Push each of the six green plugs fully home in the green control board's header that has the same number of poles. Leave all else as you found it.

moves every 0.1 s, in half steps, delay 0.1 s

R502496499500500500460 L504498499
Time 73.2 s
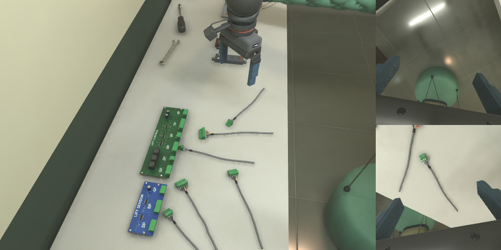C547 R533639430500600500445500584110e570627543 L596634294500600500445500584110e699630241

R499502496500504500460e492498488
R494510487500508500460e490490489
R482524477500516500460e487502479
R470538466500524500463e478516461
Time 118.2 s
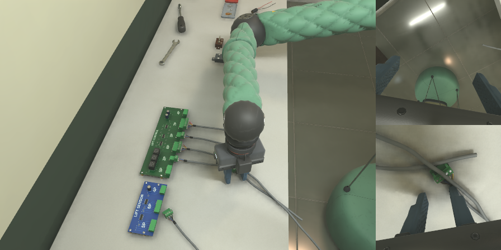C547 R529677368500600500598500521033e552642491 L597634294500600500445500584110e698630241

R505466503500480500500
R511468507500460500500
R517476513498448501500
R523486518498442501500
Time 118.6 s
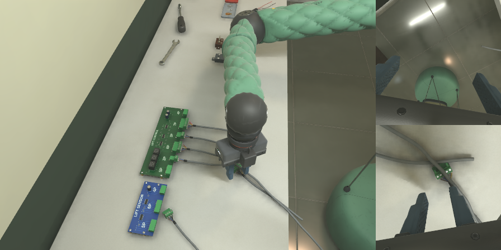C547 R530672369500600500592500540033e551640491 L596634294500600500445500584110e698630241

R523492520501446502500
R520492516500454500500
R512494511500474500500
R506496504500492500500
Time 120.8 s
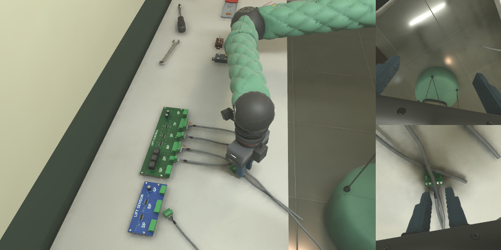C547 R535675373500600500569500572022e552639496 L597634294500600500445500584110e698630241

hold
hold
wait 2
R501486502492498494500
R501474502485498488500
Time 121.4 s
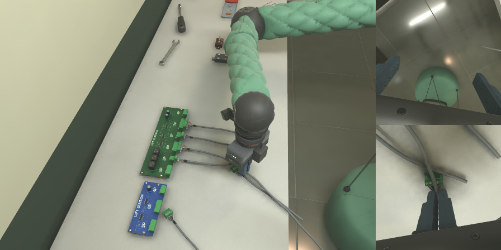C547 R535675373500600500569499572004e552639496 L596634294500600500445500584110e698630241

R499462504481494481500
R501460508481488481500
R503466516487476485500
R510474524495466491500
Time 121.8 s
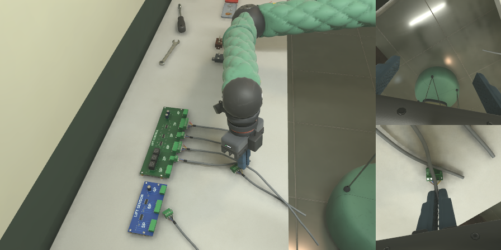C547 R534669374512599489566501575004e554639501 L597634294500600500445500584110e698630241

R514484529499462496500
R515494533500462500500
R517502537501462502500
R516508535502464506500
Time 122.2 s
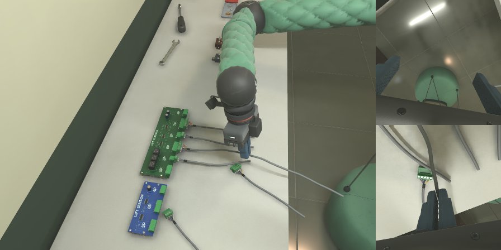C547 R536666380518598490544501590004e555638506 L596634294500600500445500584110e698630241

R513518532504466511500
R511528528505468515500
R508532518506476517500
R506532511504486518500
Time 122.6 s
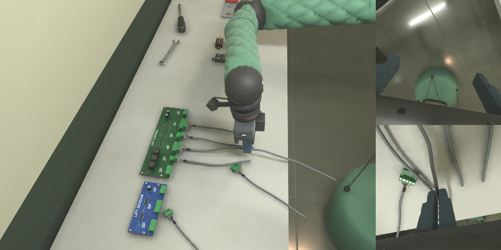C547 R539670387513599496520501598004e556638510 L596634294500600500445500584110e698630241

R504526505503494516500
R503518503501498510512
hold
R502500499501500502500
